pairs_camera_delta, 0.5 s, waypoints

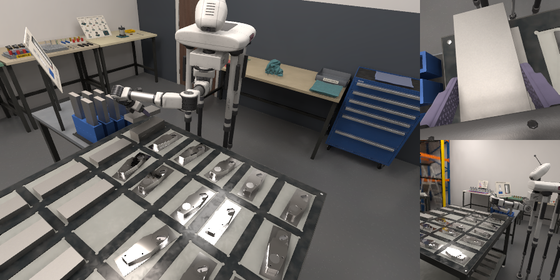R -399 -165 1382, 30 33 89, 83 37 -42, 75. Base. Camera 820, 6 -81 -58

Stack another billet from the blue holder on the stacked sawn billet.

position x=+21 y=+28 z=+1 rotation rx=+3.8 ry=+2.1 rz=-2.5 grip=-10 | base forward=+0 left=+0 turn_left=+0.0
